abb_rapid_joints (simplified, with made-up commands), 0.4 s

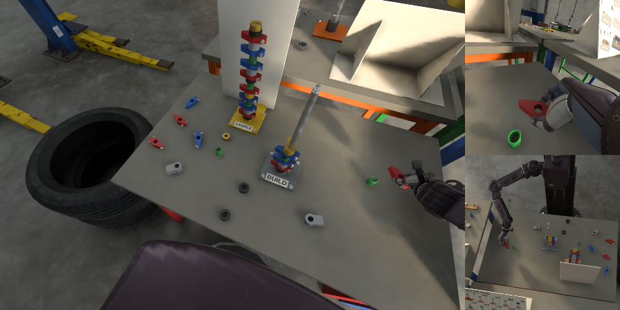R joints 75 64 -111 96 19 -43 138, 550 -334 792, 38 32 -87, 64 -77 0, 12, tips 12 21 104, 14 56 106, 5 37 54, -8 34 50, -18 33 45. Torso joints 628. Base. Head 24 59. Camera 113 25 1334, 47 22 -85, 41 -91 0
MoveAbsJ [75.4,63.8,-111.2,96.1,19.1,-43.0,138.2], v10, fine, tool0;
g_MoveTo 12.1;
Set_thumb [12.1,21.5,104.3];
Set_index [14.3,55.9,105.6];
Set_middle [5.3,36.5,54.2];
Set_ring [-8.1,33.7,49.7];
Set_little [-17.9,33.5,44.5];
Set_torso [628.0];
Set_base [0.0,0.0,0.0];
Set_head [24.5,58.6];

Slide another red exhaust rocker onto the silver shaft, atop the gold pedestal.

MoveAbsJ [90.7,68.6,-114.8,110.4,32.1,-42.7,119.1], v300, fine, tool0;
g_MoveTo 0.0;
Set_thumb [16.1,42.5,97.3];
Set_index [16.1,36.0,97.9];
Set_middle [5.3,37.0,53.6];
Set_ring [-8.1,34.3,48.7];
Set_little [-17.9,34.5,43.7];
Set_torso [626.6];
